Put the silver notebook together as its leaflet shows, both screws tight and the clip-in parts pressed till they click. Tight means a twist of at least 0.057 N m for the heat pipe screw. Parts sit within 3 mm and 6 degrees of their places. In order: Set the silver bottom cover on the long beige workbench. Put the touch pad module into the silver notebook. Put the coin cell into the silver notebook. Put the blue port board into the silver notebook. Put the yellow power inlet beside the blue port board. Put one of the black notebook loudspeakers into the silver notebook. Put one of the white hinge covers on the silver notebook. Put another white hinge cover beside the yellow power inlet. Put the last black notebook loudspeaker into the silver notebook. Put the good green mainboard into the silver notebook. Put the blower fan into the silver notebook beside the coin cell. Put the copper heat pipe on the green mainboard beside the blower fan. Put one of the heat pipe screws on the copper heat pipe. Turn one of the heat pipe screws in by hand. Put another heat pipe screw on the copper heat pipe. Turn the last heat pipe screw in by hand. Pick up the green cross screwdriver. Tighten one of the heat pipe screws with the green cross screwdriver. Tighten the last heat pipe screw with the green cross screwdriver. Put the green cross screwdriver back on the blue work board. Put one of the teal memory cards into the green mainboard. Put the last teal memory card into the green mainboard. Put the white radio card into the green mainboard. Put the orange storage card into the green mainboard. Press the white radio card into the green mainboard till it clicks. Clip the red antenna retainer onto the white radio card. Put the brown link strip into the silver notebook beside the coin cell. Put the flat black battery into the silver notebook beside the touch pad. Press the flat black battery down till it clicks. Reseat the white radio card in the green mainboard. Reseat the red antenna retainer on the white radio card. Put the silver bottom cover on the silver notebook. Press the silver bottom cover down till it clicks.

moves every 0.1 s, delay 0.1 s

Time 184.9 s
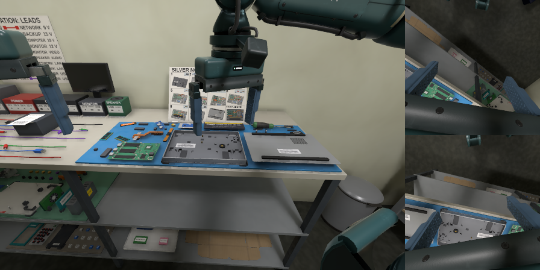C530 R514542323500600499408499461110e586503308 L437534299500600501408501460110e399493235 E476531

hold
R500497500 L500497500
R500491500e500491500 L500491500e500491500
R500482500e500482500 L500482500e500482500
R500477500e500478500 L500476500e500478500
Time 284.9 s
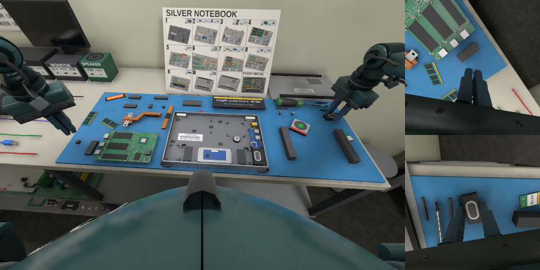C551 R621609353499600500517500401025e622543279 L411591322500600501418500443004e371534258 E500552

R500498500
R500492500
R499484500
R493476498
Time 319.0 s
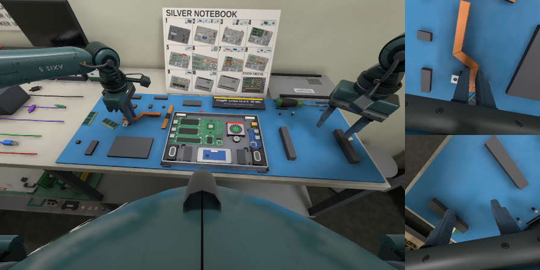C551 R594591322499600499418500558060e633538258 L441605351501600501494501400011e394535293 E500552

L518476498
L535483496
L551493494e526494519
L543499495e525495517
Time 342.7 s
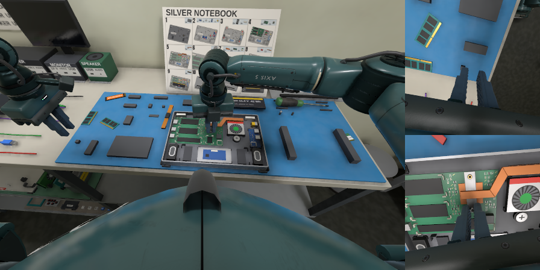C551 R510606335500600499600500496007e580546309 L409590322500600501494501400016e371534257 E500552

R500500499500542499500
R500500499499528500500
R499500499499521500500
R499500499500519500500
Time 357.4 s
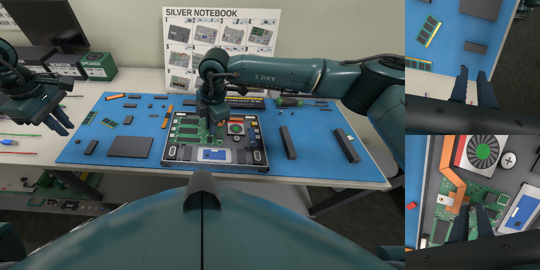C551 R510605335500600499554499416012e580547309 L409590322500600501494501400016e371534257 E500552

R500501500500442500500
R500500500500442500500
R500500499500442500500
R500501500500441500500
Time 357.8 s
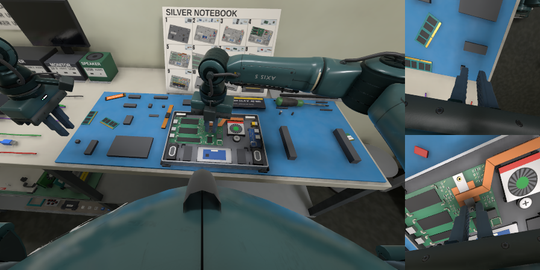C551 R510605335500600499599500488012e580546309 L409590322500600501494501400016e371534257 E500552

R500500500500442500500
R500500500500442500500
R500500500500441501500
R500500500500442501500
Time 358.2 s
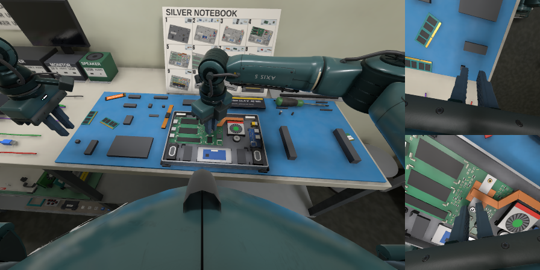C551 R510605335500600499563501577012e580545309 L409590322500600501494501400016e371534257 E500552

R500500500500442500500
R500500500500442500500
R500500500500443500500
R500500500500446500488
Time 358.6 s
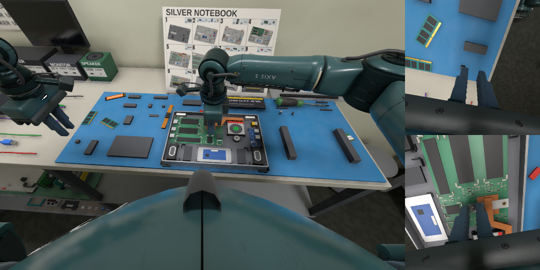C551 R510605335500600499492501600012e580545309 L409590322500600501494501400016e371534257 E500552

R500500500500466500500
hold
hold
R500500500500504500500
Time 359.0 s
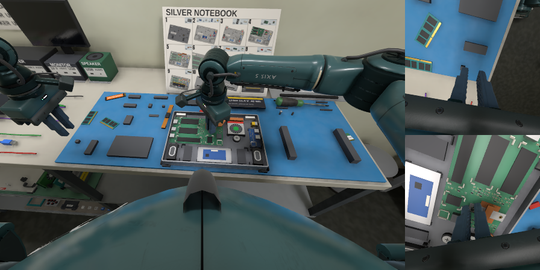C551 R510605335500600499453501588008e580544309 L409590322500600501494501400016e371534257 E500552

R500500500500524500500e500498500
R500500500500546500500
R500500500500556500500
R500500500500558500500
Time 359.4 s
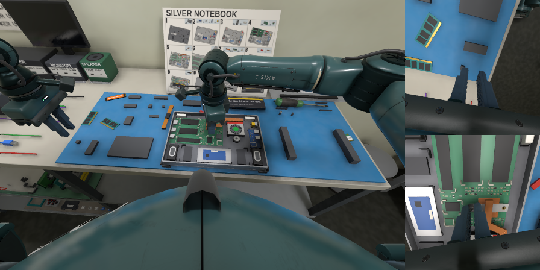C551 R510606335500600499509501600008e580545309 L409591322500600501494501400016e371534257 E500551

R500500500500558500500
R500500500500558500500e501498500
R500500500500558500500
R500500500500558500500
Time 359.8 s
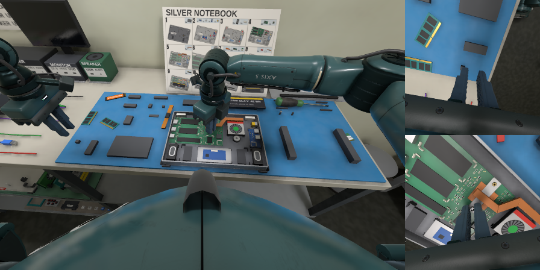C551 R510605335500600499576501565008e580544309 L409590322500600501494501400016e371534257 E500552

R500500500500557500500
R500500500499558500500
R500500500499558500500
R500500500500558499500
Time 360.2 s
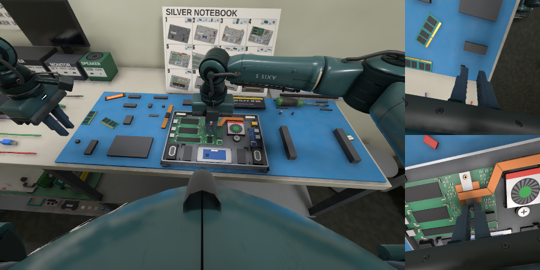C551 R510605335499600499599500484008e580545309 L409590322500600501494501400016e371534257 E500552

R500500500500558499500
R500500500500558500500
R500500500500558500500e500499500
R500500500500553500500
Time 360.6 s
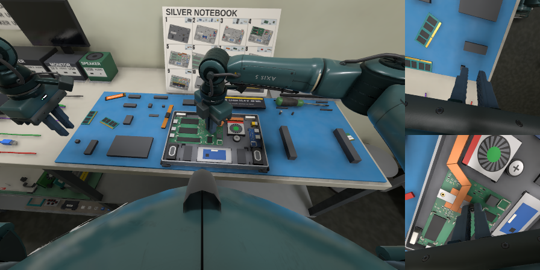C551 R510605335500600499541499409008e580546309 L409590322500600501494501400016e371534257 E500552

R499500500500533500500
R500500500500513500500
hold
hold
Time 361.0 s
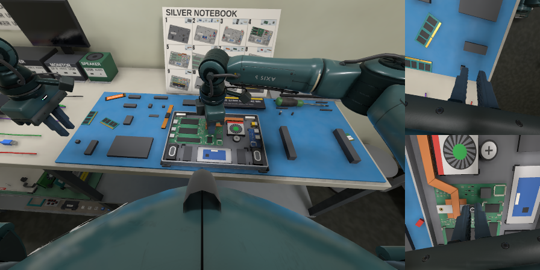C551 R510605335500600499512499401008e580547309 L409590322500600501494501400016e371534257 E500552

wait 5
R499501500500500500510
R499501500500500500506
R500500500
hold
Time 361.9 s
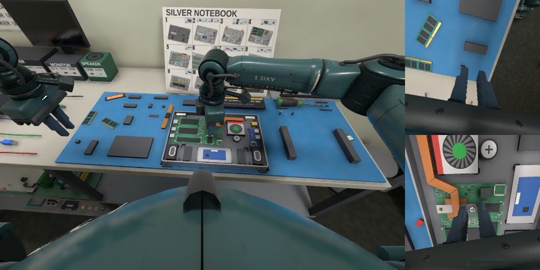C551 R509606335500600499512499401014e580547309 L409590322500600501494501400016e371534257 E500552

R500495500
R500488500
R504482501500497500500
R511481504500492500500
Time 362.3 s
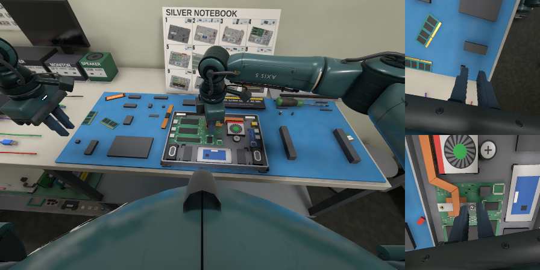C551 R510602335500600499513499401014e580544309 L409590322500600501494501400016e371534257 E500552

R516485506500483500500
R516492506500473500500
R517497507500466500503
R520499507500463500500
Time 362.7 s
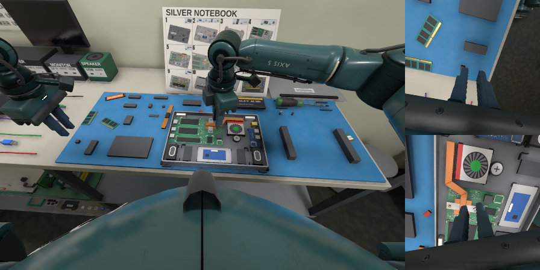C551 R516597337500600499543499410014e586542307 L409590322500600501494501400016e371534257 E500552

R523500508500463500500
R524500509500464500500
R524500509500464500500
R524500508500463500500
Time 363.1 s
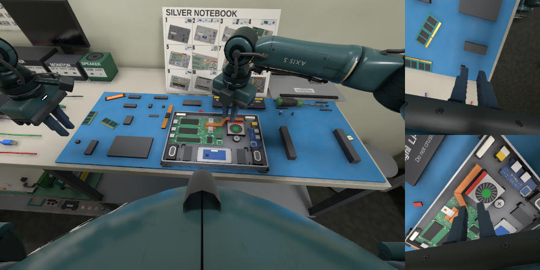C551 R525597340499600499580500440017e591542305 L409590322500600501494501400016e371534257 E500552

R524500508500463500500
R524500509501464500500
R524500509501464500500
R523500509500463500500
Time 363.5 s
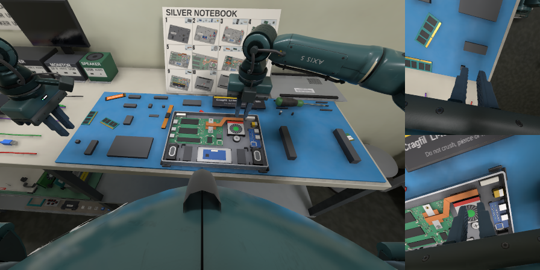C551 R537597344499600499600501498017e599542301 L409590322500600501494501400016e371534257 E500552

R523500509500463500500
R524501509500464500500
R524501508500464500500
R524500508500463500500
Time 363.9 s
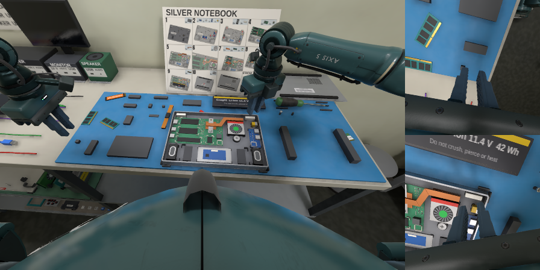C551 R547597348499600499586502551017e604542298 L409590322500600501494501400016e371534257 E500552

R523499509501463500500
R523500509501464500500
R524500509500463499500
R524500509500463499500
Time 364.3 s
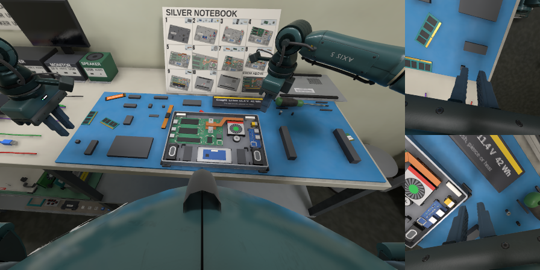C551 R558597352499600499546501589017e607542295 L409590322500600501494501400016e371534257 E500552

R523500508500464500500
R522500508500464500500
R520500508500463500500
R516501506500463500500
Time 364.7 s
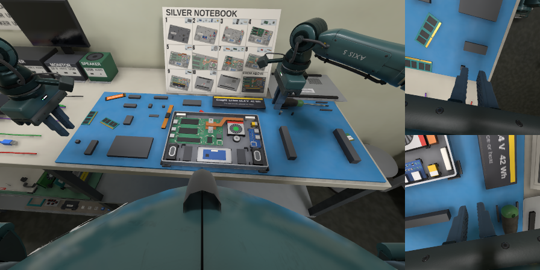C551 R568597355499600499492501600017e610542293 L409590322500600501494501400016e371534257 E500552

R515504505500471500500
R515508505500484500500
R511508504500493500500
R505504502
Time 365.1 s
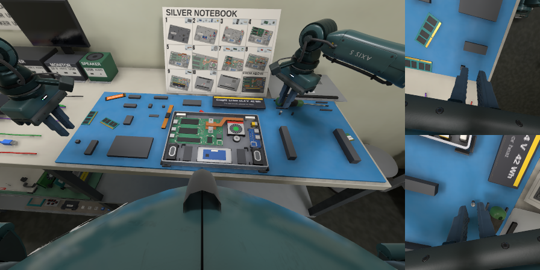C551 R574599357499600499458501591017e611543292 L409590322500600501494501400016e371534257 E500552

hold
hold
R500508500e500499500
R500516500500499500500
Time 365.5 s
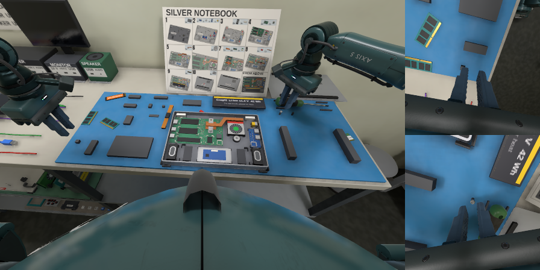C551 R575600358499600499457500590017e611543292 L409590322500600501494501400016e371534257 E500552

R499516500
R499513500
R500508500
R500505500
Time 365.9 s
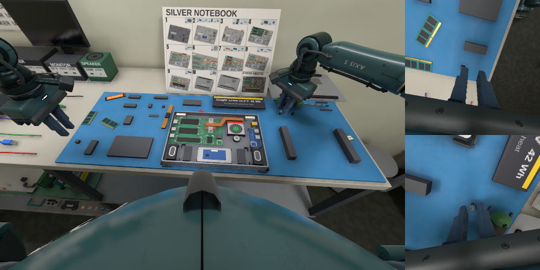C551 R575606358499600499456501590017e610545292 L409590322500600501494501400016e371534257 E500552

hold
R500501500500500501483
hold
hold
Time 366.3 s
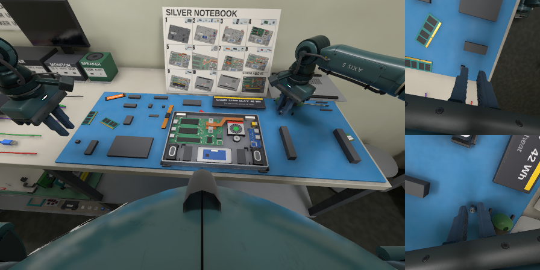C551 R575607358498600499456500590015e610545292 L409590322500600501494501400016e371534257 E500552

hold
R500498500
R500491500
R499484500
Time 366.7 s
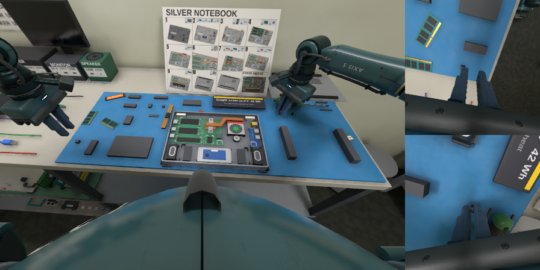C551 R575606358498600499456500590008e611545292 L409590322500600501494501400016e371534257 E500552

R492479499500499500500
R483477497500495499500
R475484496500483499500
R469493495500470500500
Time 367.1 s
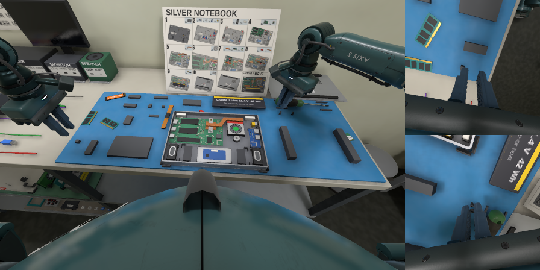C551 R570597357499600499450500587008e609542294 L409590322500600501494501400016e371534257 E500552

R461499494500464501500
R455500492500464500500
R452500492500464500500
R452500492500464500500
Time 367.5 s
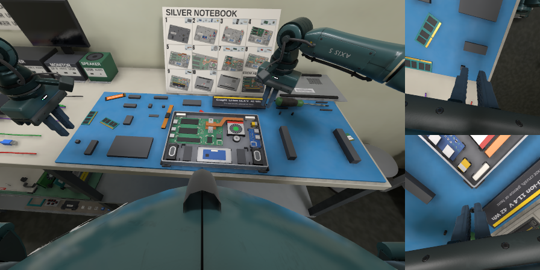C551 R555597355499600499417500555008e603542298 L409590322500600501494501400016e371534257 E500552

R452500492500464500500
R453500492500464500500
R452500492500464501500
R454500492500464501500
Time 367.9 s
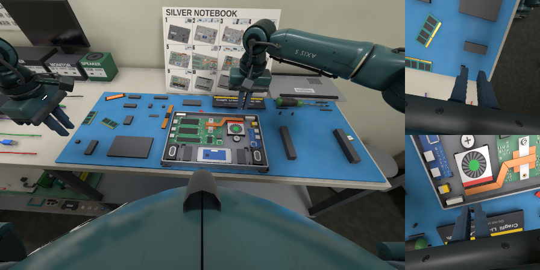C551 R531597351500600498400500496008e588542306 L409590322500600501494501400016e371534257 E500552

R460500493500464500500
R467501495501466500500
R475506496501479500500
R481510497
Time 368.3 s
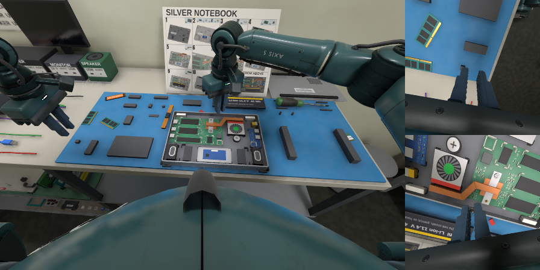C551 R514597348500600499415499448008e577543309 L409590322500600501494501400016e371534257 E500552

R489508499500499500500
hold
hold
hold
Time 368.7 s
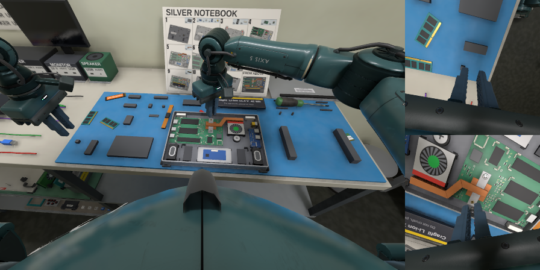C551 R510600348500600499416499445008e575544310 L409590322500600501494501400016e371534257 E500552

hold
R500505499
R501509499
R501510499
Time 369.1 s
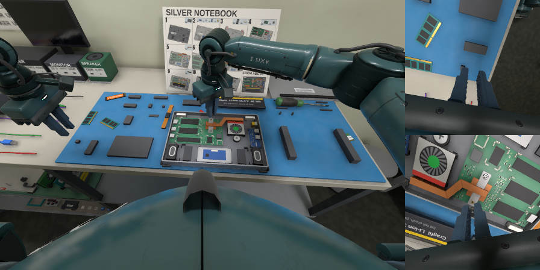C551 R510600348500600499416499445008e575544310 L409590322500600501494501400016e371534257 E500552

R500508499
R500506500
R500505500
R500504500
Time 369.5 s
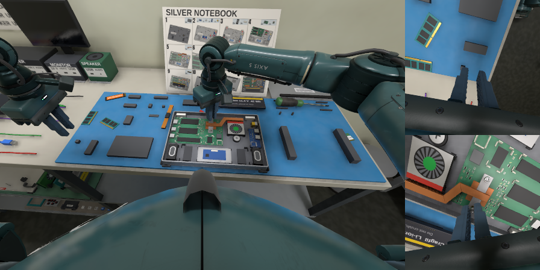C551 R511604347500600499416499446008e575546310 L409590322500600501494501400016e371534257 E500552

R500504500
hold
hold
hold
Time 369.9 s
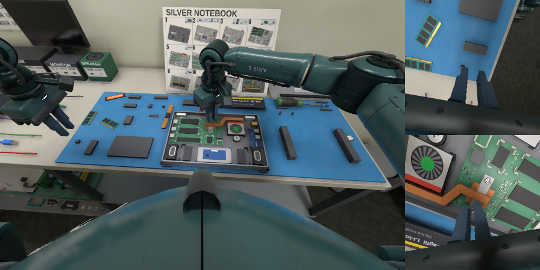C551 R511606347500600499416500446008e575547310 L409590322500600501494501400016e371534257 E500552

R500500500500524500500
R500500500500549500500
R500500500500558500500e500499500
R500500500500559500500
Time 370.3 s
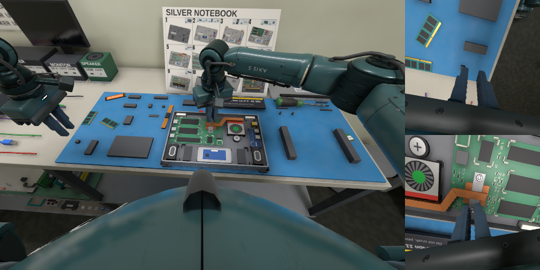C551 R511606347500600499402500478008e575547310 L409590322500600501494501400016e371534257 E500552

R500500500500558500500
R500500500500559500500
R500500500500559500500
R500500500500560500500
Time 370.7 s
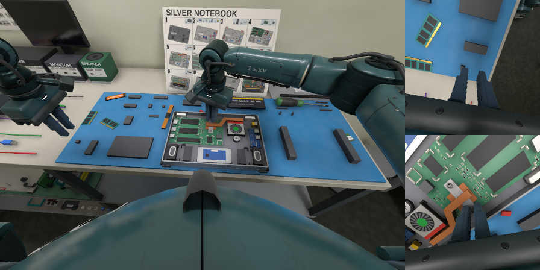C551 R510606347500600498429501571008e575547310 L409590322500600501494501400016e371534257 E500552

R501500500500559500500
R501500500501559500500
R501500500500559499500
R501500500500558500500
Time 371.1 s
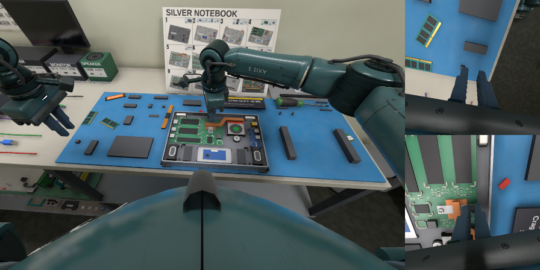C551 R511606347500600499501501600008e575548309 L409590322500600501494501400016e371534257 E500552

R501500500500559500500
R501500500500559499500
R501500499500559499500
R500500499500560500500e500500500
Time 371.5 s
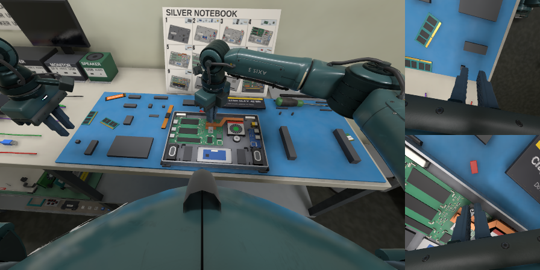C551 R511606348500600499584501553008e575550309 L409590322500600501494501400016e371534257 E500552

R500500499500559500500
R500500499499559500500
R500500499499559500500
R500500499500558500500
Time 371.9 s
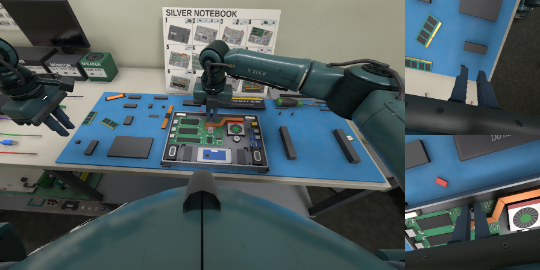C551 R511606347500600499594500467008e575551309 L409590322500600501494501400016e371534257 E500552

R500500499500559499500
R500500499499559500500
R499500499500559500500
R499500499500554500500
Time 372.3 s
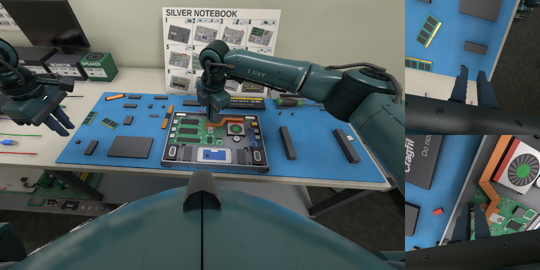C551 R511606347500600499534499406008e575552309 L409590322500600501494501400016e371534257 E500552

R499500500500534500500
hold
hold
hold
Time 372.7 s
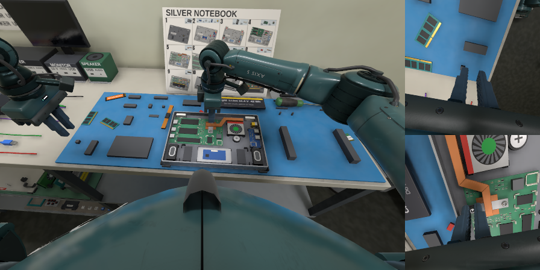C551 R511606347500600499493499400008e574553309 L409590322500600501494501400016e371534257 E500552

R499500500500476500510
R499500500500451500505
R500500500499442500500
R501499500499441500500
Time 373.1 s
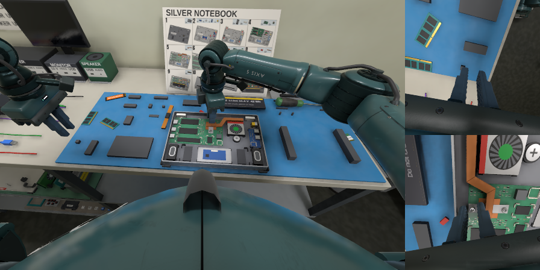C551 R510606347500600499539499408013e574552309 L409590322500600501494501400016e371534257 E500552

R501499500500440501500
R500500500500441501500
R500500500500441500500
R500500500500441500500
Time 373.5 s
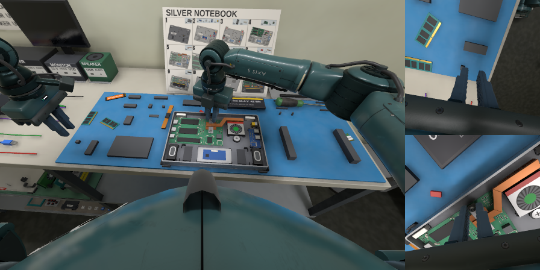C551 R511606347500600498596500473013e575550309 L409590322500600501494501400016e371534257 E500552

R500500500500440500500
R501500500500441500500
R500500500500441500500
R500500500500441500500
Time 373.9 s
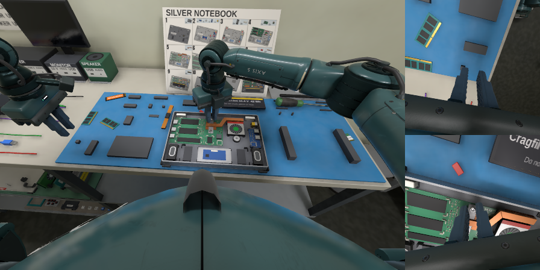C551 R511606347501600499587500550013e575549310 L409590322500600501494501400016e371534257 E500552

R500500500499441500500
R500500500499442500500
R500500501500441501500
R500499500500441501500
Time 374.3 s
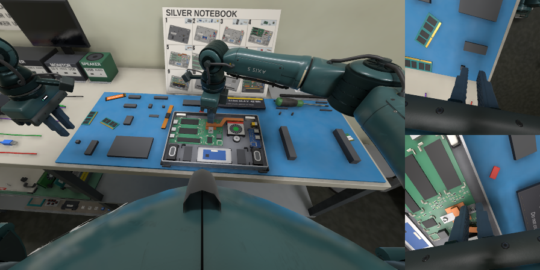C551 R511606347500600499505501600013e575548310 L409590322500600501494501400016e371534257 E500552

R500499500500440500500
R500500500500441500500
R500500500500441500500
R500500500500441500500
